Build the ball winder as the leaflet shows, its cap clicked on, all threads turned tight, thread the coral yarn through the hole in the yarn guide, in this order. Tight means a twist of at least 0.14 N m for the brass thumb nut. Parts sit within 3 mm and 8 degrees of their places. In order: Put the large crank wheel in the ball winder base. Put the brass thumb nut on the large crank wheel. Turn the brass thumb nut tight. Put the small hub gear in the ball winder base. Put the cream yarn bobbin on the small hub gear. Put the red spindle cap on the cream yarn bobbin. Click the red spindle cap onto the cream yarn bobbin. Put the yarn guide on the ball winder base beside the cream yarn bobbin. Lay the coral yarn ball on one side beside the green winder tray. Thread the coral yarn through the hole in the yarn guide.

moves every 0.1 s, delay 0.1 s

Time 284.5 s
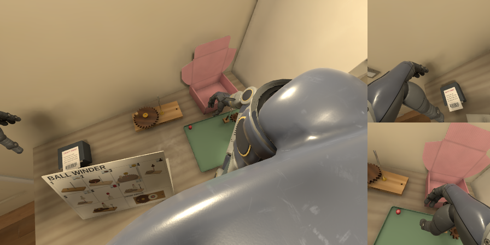C562 R538652345468594488482506598036t514521624i524572626m507572625r490540566l479539560e535632258 L374604292500600500555500416096t515512623i521394624m504394625r487393622l472396602e391605213 E467562

R557500502500488503500
R557500502501488504500
R556502502501488504500
R555505504500487503500e535486547
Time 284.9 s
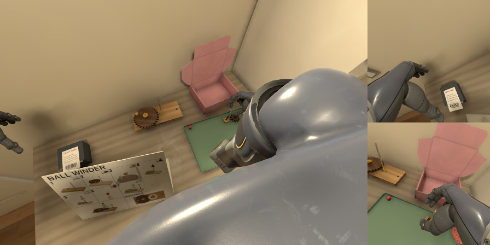C562 R563652346465592484464503593036t514521624i524572626m507572625r490540566l479539560e538632283 L374604292500600500555500416096t515512623i521394624m504394625r487393622l472396602e391605213 E467562

R545517511500489503500e537486532
R529533519501492502500
R512542524501494501500
R500543525500496500500
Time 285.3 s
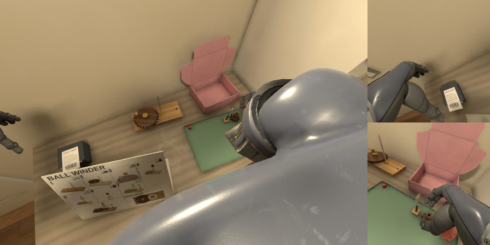C562 R579662352463590479450500587036t514521624i524572626m507572625r490540566l479539560e552626299 L374604292500600500555500416096t515512623i521394624m504394625r487393622l472396602e390605213 E467562

R495536521500498499500
R495525514500499499500
R497514507
R499506502
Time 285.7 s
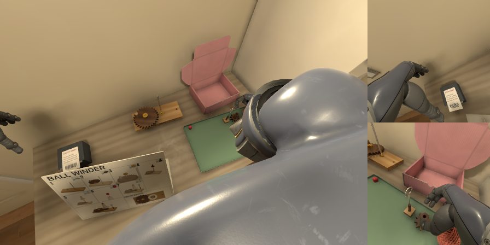C562 R578676360463590477447500585036t514521624i524572626m507572625r490540566l479539560e556623303 L374604292500600500555500416096t515512623i521394624m504394625r487393622l472396602e391605212 E467562

hold
R499499499501500500500
hold
R500500499
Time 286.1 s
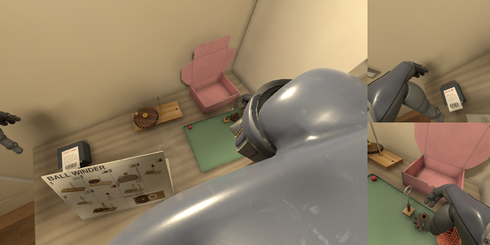C562 R578676361464590477447500585036t514521624i524572626m507572625r490540566l479539560e556622304 L374604292500600500555500416096t515512623i521394624m504394625r487393622l472396602e391605213 E467562

hold
R500501499t501503500i499497500m500497500
R500508498t501509499i499495499m500496499r500500499l500500499
R500516497500499499500t500503500i500497500m500498500r500501500l501500500
